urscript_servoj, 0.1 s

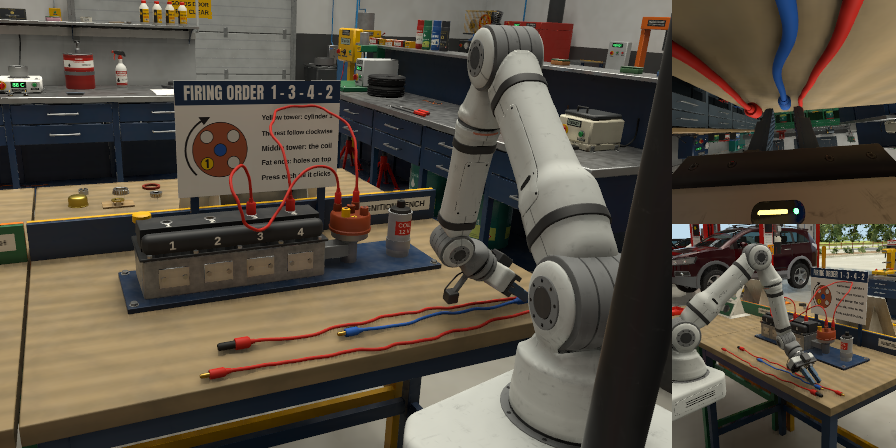R joints 24 43 124 -93 53 -16, 408 -352 31, -16 -80 -58, 98 -20 0, 23. Torso joints 555. Base. Camera -302 648 559, 77 -56 -32, -58 -82 4
servoj([0.4220, 0.7525, 2.1617, -1.6297, 0.9259, -0.2794])
rq_move(203)
set_torso([0.555])
set_base([0.000, 0.000, 0.0000])

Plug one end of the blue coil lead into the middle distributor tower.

servoj([0.4384, 0.7932, 2.1480, -1.6701, 0.9241, -0.2437])
